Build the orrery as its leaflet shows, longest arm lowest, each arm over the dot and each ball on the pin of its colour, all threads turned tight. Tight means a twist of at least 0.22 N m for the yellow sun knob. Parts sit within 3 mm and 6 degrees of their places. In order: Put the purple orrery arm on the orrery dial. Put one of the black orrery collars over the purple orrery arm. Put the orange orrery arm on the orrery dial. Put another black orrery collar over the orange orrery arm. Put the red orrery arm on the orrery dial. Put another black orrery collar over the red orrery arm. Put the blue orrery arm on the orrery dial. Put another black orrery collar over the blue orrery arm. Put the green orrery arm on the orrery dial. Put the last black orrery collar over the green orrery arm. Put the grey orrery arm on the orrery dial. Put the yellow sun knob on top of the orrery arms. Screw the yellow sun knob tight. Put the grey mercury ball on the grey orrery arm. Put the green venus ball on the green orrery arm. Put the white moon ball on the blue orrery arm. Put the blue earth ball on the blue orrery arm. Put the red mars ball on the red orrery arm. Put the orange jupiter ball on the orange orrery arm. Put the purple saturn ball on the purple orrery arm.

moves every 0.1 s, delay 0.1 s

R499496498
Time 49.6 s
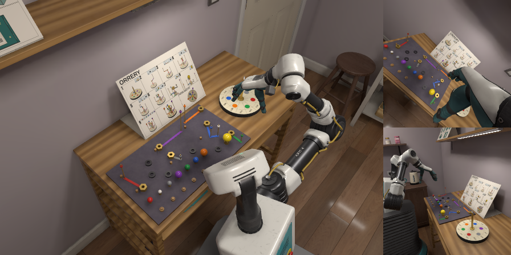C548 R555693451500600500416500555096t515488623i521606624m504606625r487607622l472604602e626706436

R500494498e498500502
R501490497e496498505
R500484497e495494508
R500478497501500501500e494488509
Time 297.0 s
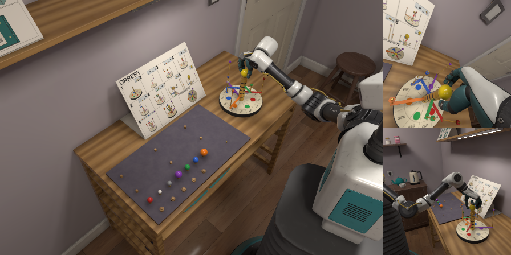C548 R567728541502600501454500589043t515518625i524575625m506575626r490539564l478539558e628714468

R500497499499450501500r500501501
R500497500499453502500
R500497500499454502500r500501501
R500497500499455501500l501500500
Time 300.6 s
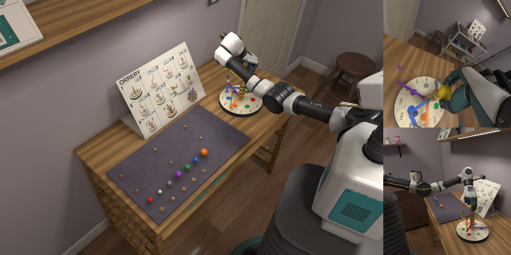C548 R567728542500600500591500541036t514520624i524571625m506571625r490543555l478542551e586697463

R501498497500477500500
R501499498500464500500i500502500
R500499499500459500500m500502500r500499502l500499501
R500498499500454500500t500501500i500501500r500498506l501498505
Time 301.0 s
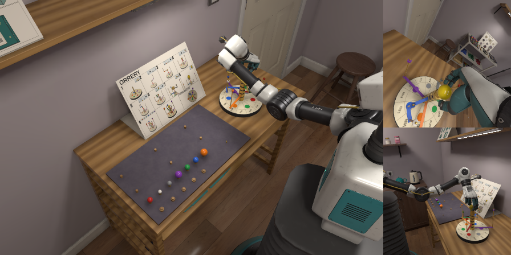C548 R567728541500600500573500569042t515517624i524574625m506574625r490543555l478542551e591705462

R500498499500449500500t500501500r500498505l500498504
R501498499500445500500r500499507l501498506
R500498499500446501500r500499505
R500498498500445501500r500499504l501499504
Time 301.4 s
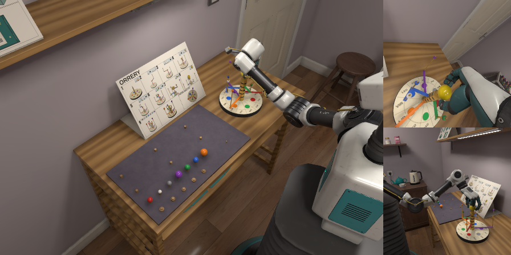C548 R567728542501600500509500600042t515518624i524575625m506575625r490541563l479539557e609716463

R499497498499445501500r500500502
R499497498499445501500r500500501l500500501
R500497498499447501500
R500498498499450501500
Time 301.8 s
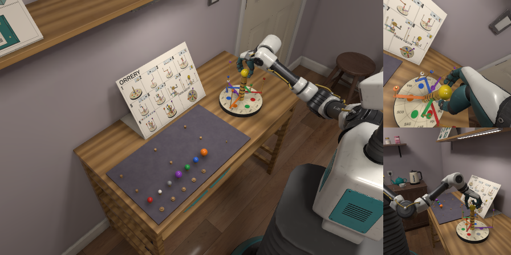C548 R567728541502600500437501578042t515518624i524575625m506575625r490540566l479539559e633711470

R500497499499452502500
R500497500499454502500
R501497500500456501500
R500498499500457501500t500504500i500497500m500497500
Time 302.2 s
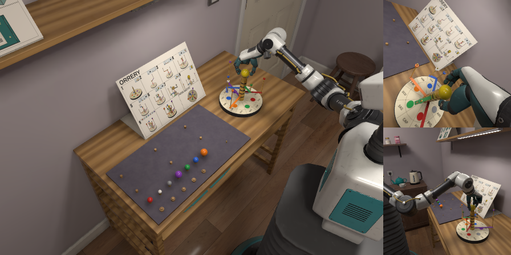C548 R567728541501600500402501522042t515518624i524575625m506575625r490540566l479539559e635702475

R499498498500461501500t500505500i500496500m500495500
R499498497500467500500t500505500i500496500
R500497496500477500500t500502500i499500500m501500500
R500497496500489500500t500509498i499497499m500498499r500500499l500501499
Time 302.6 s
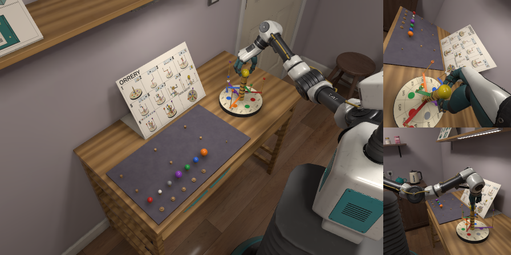C548 R566728542500600500404500472036t516520625i524572625m506571625r490540566l479539559e618693478

Rt501518496i499494499m500495498r500500497l501500497
Rt501521495i500492499m500493498l501500497
Rt501521495i500491499m500491498r500500497l501500497
Rt501526492i499488497m500489496r500500497l501500497
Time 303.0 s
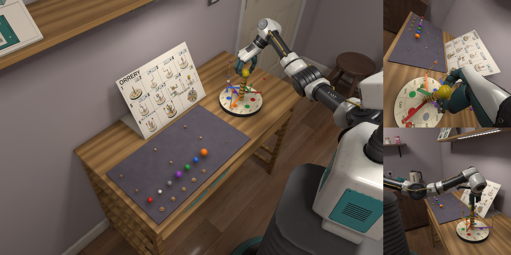C548 R567728541499600499406499466034t516522624i523571625m506571625r490540563l479539557e613689478

Rt503537486i498483495m499484494
R500498498501502500500t503539485i498483495m499483494r500500497l500500498
R500498498501510500500t503540484i498482494m499483493l500500498
R500498498501519500500r500501497l500501498
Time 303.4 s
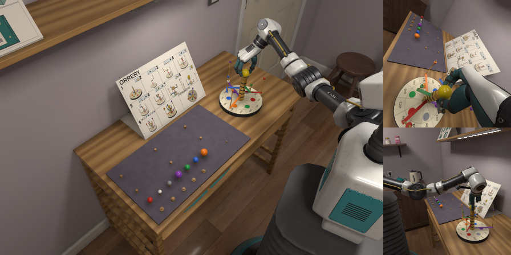C548 R567728541500600500405499468032t516522624i524569625m506569625r490540560l479539554e614690478

R500498499500529500500
R500498499500536500500
R500498499500540500500t505539485i497483495m500483494r499501499l500501499
R500498499501541500500t505538486r499501499
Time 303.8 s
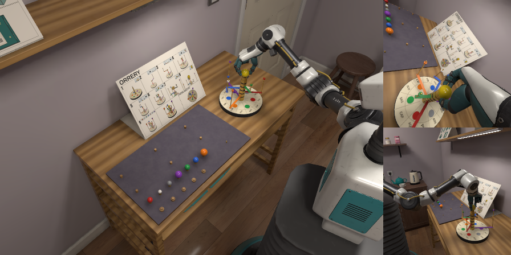C548 R567728541500600500400500509032t514522624i524569625m506570625r490541558l479540552e628699476

R500498499501540500500t506537486i498484495m499484494
R500498499500539500500t506535487i498485496m499484494r500501499l500501499
R500498499500540500500t506533488m499485494
R500498499500540500500t507532489i497486496m500486495r500501499
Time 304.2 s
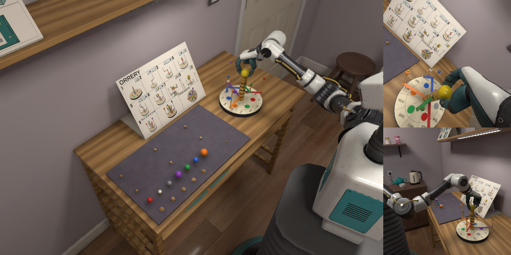C548 R567728541500600500420500560032t513522624i524569625m506570625r490542557l478541551e639705473

R500498499500540500500
R501498499500538500500
R501498498500529500500
R501498499500520499500
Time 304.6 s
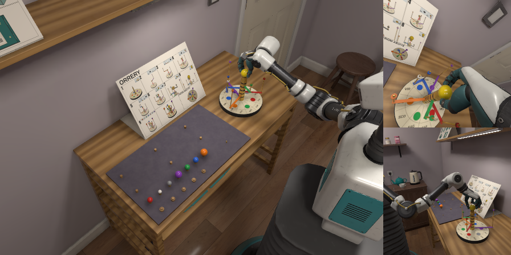C548 R566728541499600500461500592032t512523624i524569625m507571625r490543556l478542551e631713469

R501498499500515499500t510532489m498484494
R501497499500514499500
R501498499500514500500t511533489i498485496
R501498498500514500500
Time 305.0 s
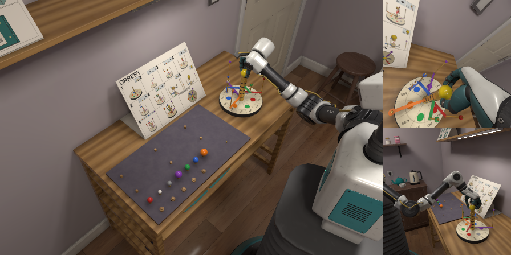C548 R566728541500600500482500598032t513523624i524569625m506570625r490543556l478542551e623716466

R501497498500514499500t510534488
R501498498500514499500
R501498498500514500500
R501497498500514500500t511533488i497484495
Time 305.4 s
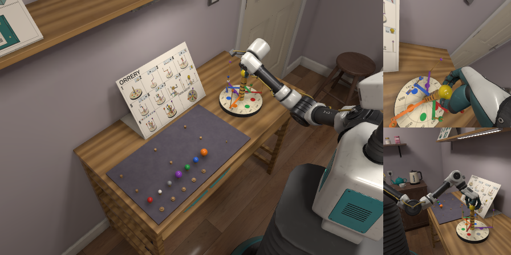C548 R567728541500600500500500600032t513523624i525569625m506570625r490543556l478542551e617717464

R501497498500514500500
R501498498500497500500
hold
hold
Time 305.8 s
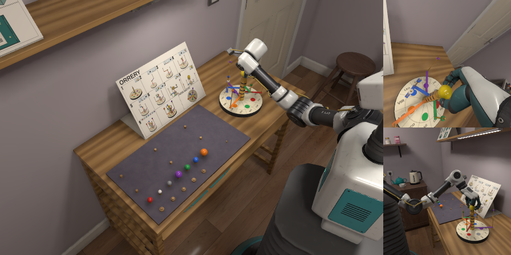C548 R567728541500600500505500600032t515523624i524570625m505570625r490543556l478542551e613717464

hold
hold
R500498498500504500500t509534487i497482494m500484494
R500498498500507500500
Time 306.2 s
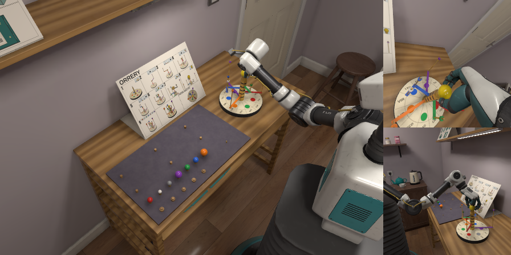C548 R567728541500600500504500600032t516523624i524570625m505570625r490543556l478542551e615717464

R500498498500510500500
R500497498500512500500t510535487m500483494
R500497498500511500500
R500498498500509500500
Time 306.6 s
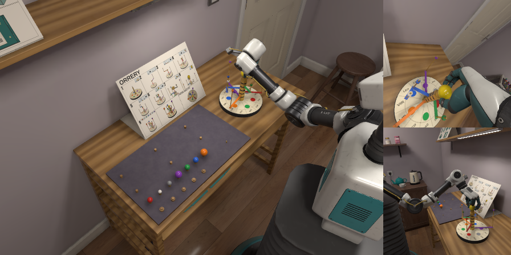C548 R567728541500600500517500599032t514523624i524570625m506570625r490543556l478542551e611716463

R501498498500506500500
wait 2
Rt510527492i497486497m499487496
Rt503509498i499495499m500495499
Rt500499500i500501500m500501500
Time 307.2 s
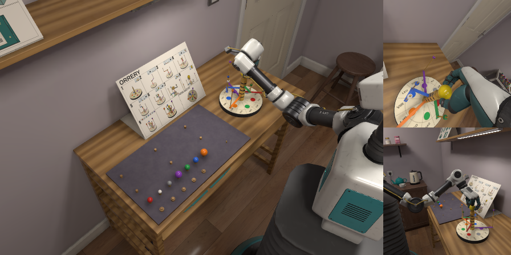C548 R567728541500600500522500598032t514523624i525570625m506571625r490543556l478542551e609716463

R500498498t500497500i500503500m500503500
Rt501495500i500505500m500505500
Rt502495500i499505500m500505500r500500503l500498504
Rt501497500i499504500m500503500r500499504l500499503
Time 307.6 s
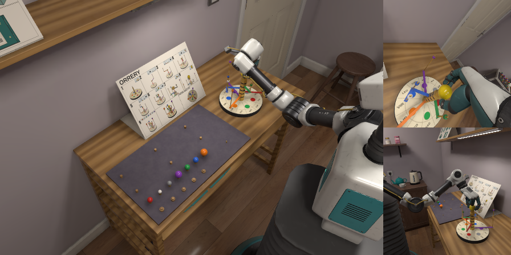C548 R567728541500600500523500597039t514520624i525573625m506574625r490543556l478542551e608716462

Rt501500500i499500500m500499500r500498507l501498506
R501497499r500499504l501499503
R501491499r500501504l500500502
R501485499t500501500r500500502l500500502
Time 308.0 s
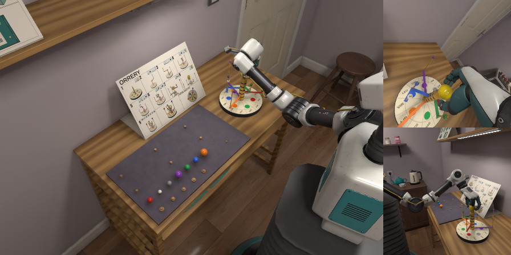C548 R567728541500600500523500597043t515518624i524576625m506576625r490541562l479539556e608716462

R500483499r500500502
R500486498l501499503
R500491498r500499501l500500502
Rr500499501l500500501
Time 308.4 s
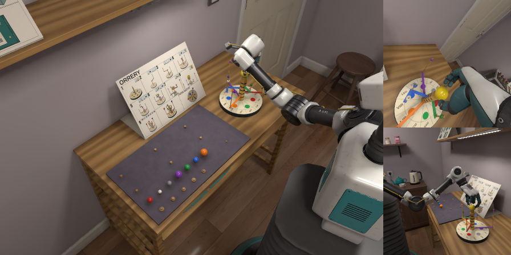C548 R567723541500600500523500597042t515518624i524575625m506575625r490541565l479539558e607714464

Rr500499501
hold
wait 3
R500498500
hold
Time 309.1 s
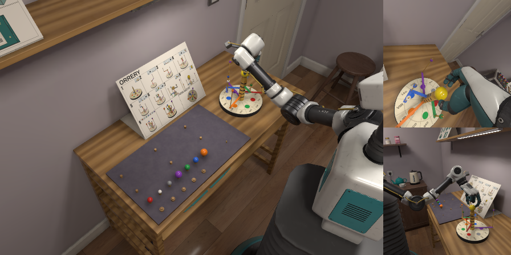C548 R567722541500600500523500597042t515518624i524575625m506575625r490540566l478539559e607713464

hold
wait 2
Rt500497501i499505501m500496498
Rt500488502i497515502m499483488
Rt500477501i495521501m499470468
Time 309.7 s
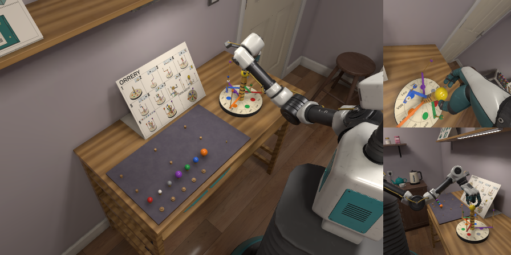C548 R567722542500600500523500597044t515517625i523578626m506573624r490540566l478539559e606713464

Rt500474498i494524498m500475458
Rt500481497i494516497m501487464
Ri496509497m501498484
Rm500499493
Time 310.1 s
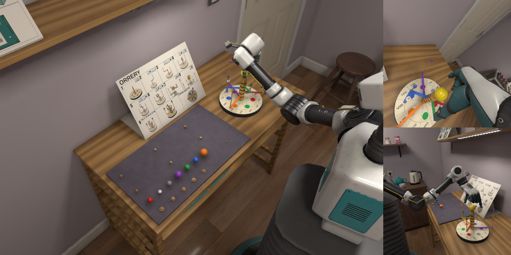C548 R567722542500600500523500597070t515490624i516605624m506544579r490540566l478539559e606713464

Rm500500496
B500500501
B501501508
B501502520
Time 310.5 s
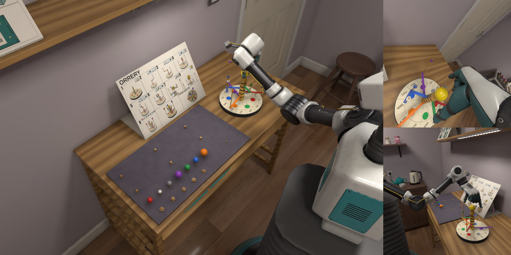C548 R566722541500600500523500597071t515488623i515603625m506544574r490540566l478539559e606713464

B502504534
B503506547
B504507557
B504508565
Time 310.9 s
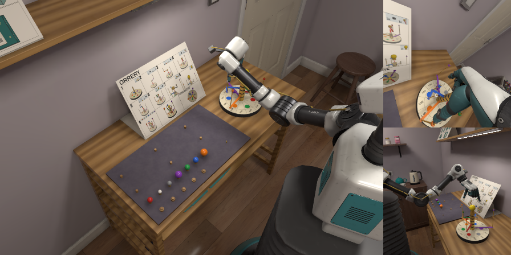C548 R543722533500600500511500599071t515488623i515603625m506544574r490540566l478539559e594713461

B505509571
B505509572
B504508571
B504508565
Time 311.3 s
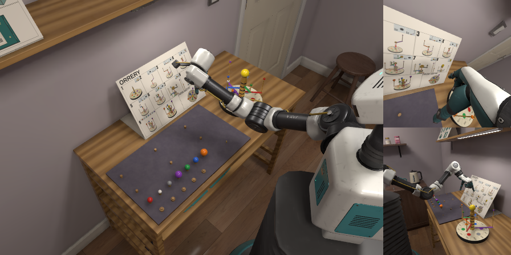C548 R503722512500600500490500599071t515488623i515603625m506544574r490540566l478539559e570713453

B504507559
B503506548
B502504536
B501502523
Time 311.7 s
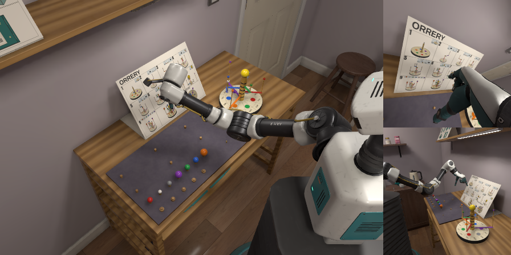C548 R477722489500600500473500596071t515488623i515603625m506544574r490540566l478539559e551713441

hold
hold
hold
hold
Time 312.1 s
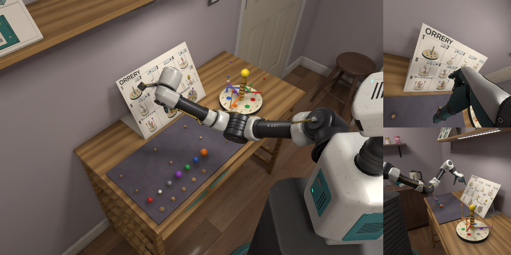C548 R474722486500600500471500596071t515488623i515603625m506544574r490540566l478539559e547713439

hold
R502501492500498500500t500506502i500493501
R504506484500495500500t500512502i500488501
R505511474500492500500t500511501
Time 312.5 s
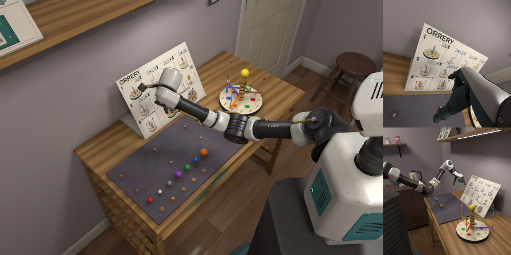C548 R474723484500600500469500595066t515490624i515598626m506544574r490540566l478539559e547714438

R505514466500489500500t500511500
R506518459500487500500t500509499i500494499
R507521454500485500500t500510500i500490500
R507523451500484500500t500511500i500490500
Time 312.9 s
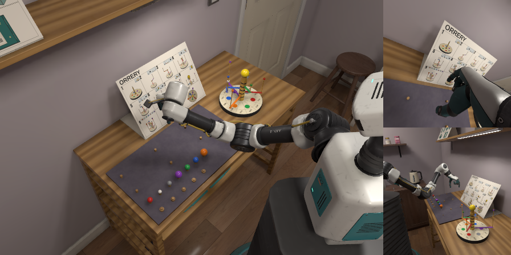C548 R476730470500600500454500589046t515505624i515588626m506544574r490540566l478539559e553722435

R507523451500485500500t500512500i500489500
R508523452499485500500t500510500i500489500
R508522452499484500500t500509500i500495500
R507522452500484500500t500498500i500498500
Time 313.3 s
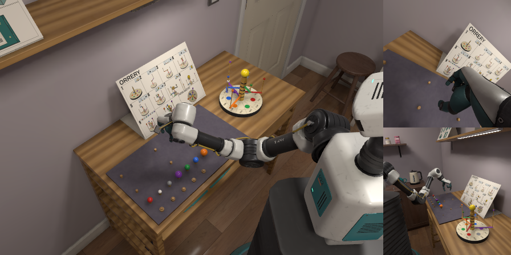C548 R478740450500600500436500577026t515518625i515574626m506544574r490540566l478539559e561733425

R507522452500485500500t501509498i501488497m500500499r500500499l501500499
R507522452500485500500t500503500i500497500m500500501r500500501l501500500
R507522453499485500500t501511498i501490498m500500499r500500499l500500499
R506520458499486500500t499499501i499504501m500500501r500500501l500500501
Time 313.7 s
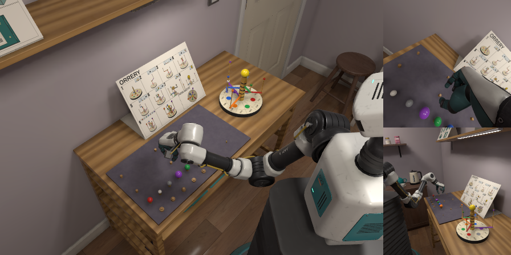C548 R481749431500600501421500561017t515524624i516568625m506544574r490540566l479539559e568741410

R505516465500489500500
R504511474500492500500t499496501
R503507482500494500500
R502503490
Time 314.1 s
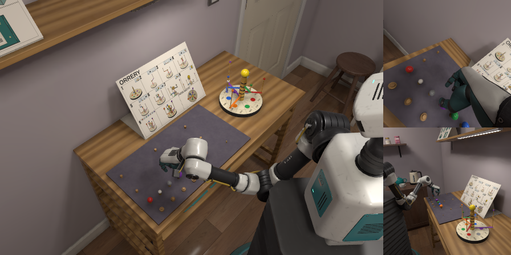C548 R483756418500600500413500549019t515523625i515570625m506544574r490540566l479539560e574744397

R501500496
hold
hold
hold
R498506496
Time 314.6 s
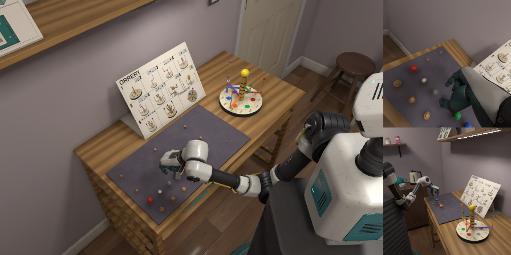C548 R483757417500600500412500547019t515523624i515570625m506544574r490540566l479539560e575745395

R496513494
R496518493
R496518495
R498516497
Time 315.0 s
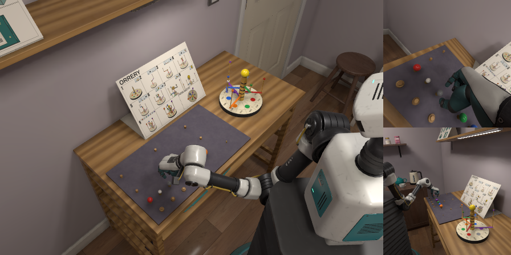C548 R481762415500600500412500547019t515523624i515570625m506544574r490540566l479539560e575745393

R500512498
R501506498
hold
R501499499
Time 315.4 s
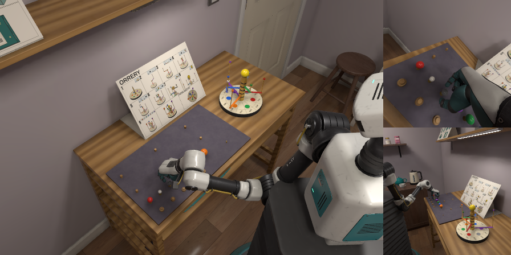C548 R481767415500600500412500547019t515523624i515570625m506544574r490540566l479539560e577745392

Rt500506500i500495500
hold
Ri500495500
Rt500505500i500495500
Rt500504500i500495500
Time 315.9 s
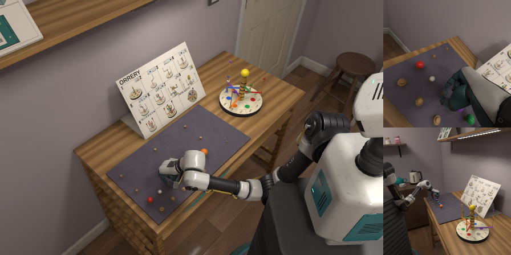C548 R481767415500600500412500547012t515528624i515566626m506544574r490540566l479539560e577745392

Rt500504500i500494500
Rt500500499i500496500
Rt501505498i501494498m500500499r500500499l500500499
Rt501511496i502490496m500500497r500500497l500500497
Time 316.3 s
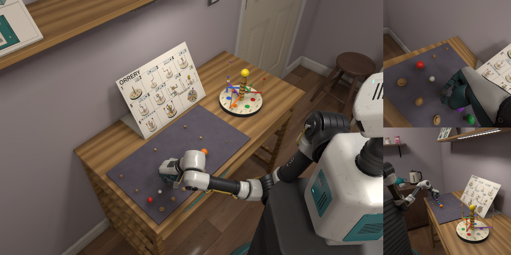C548 R481767415500600500412500547008t515530625i515562626m506544574r490540566l479539560e577745392

Rt501516496i502487495l501500497
Rm500500497r500500497
Rm500500497r500500497l501501497
Rm500500497r500500497
